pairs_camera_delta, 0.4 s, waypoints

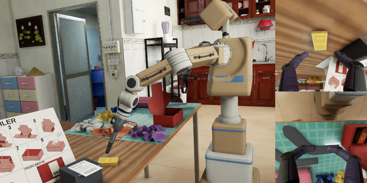R 356 16 1854, -8 99 9, -49 4 -87, 27, tips 0 -22 130, 0 22 130. L -124 245 1084, -37 91 17, -6 16 -98, 73, tips 0 45 146, 0 -44 147. Base. Camera 1287, -7 -98 -16

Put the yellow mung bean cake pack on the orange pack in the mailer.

R: position x=+0 y=+0 z=+0 rotation rx=+0.0 ry=+0.0 rz=+0.1 grip=+1 thumb thumb_x=+0 thumb_y=+0 thumb_z=-1 index index_x=+0 index_y=+0 index_z=+0 | L: position x=-3 y=+13 z=+2 rotation rx=-0.1 ry=-0.1 rz=+0.1 grip=-8 thumb thumb_x=+0 thumb_y=-5 thumb_z=+1 index index_x=+0 index_y=+7 index_z=+0 | base forward=+0 left=+0 turn_left=+0.0
